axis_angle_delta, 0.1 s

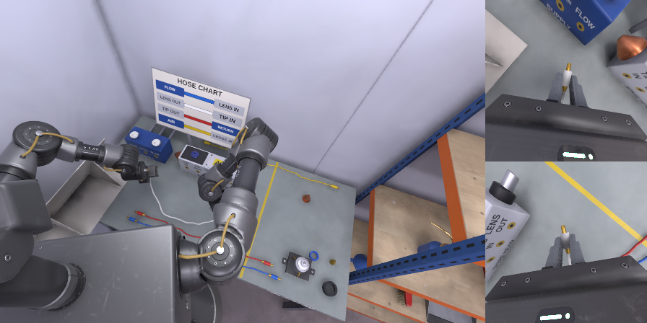R 332 -364 96, 18 -33 -93, -92 -38 -5, 15. L 553 2 96, 44 -5 -89, -1 -100 5, 14. Base. Camera -24 -244 1063, 52 -17 -84, -17 -98 9

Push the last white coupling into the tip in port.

right position: 3.2 0.3 0.0; rotation: 0.07 -0.09 0.99 10.0; gripper: 0.0
left position: 0.0 -3.9 0.0; rotation: -0.09 -0.02 -1.00 7.4; gripper: 0.0
base: 0.0 0.0 0.0
